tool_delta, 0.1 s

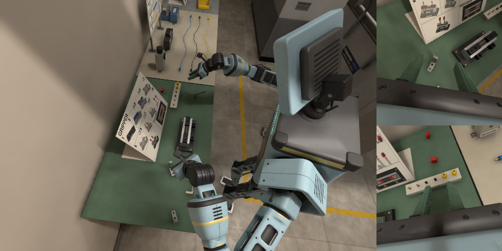R 65 821 882, -71 69 10, 20 6 98, 30. L -2 761 289, -40 75 53, 79 0 61, 62. Base. Camera 984, 5 85 53, 100 -6 0

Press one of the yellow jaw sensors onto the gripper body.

R499507550491494505500 L494481482506501493500 B500500500
